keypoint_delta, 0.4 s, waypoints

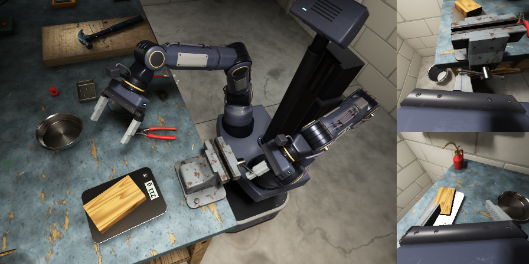R -198 574 416, -47 64 -61, -79 0 61, 110. L 217 706 354, -71 65 -26, -21 16 97, 0. Camera 772, 6 81 58, 100 -8 0

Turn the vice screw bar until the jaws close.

R500500500503500497497500504 L471462564496499502499497493
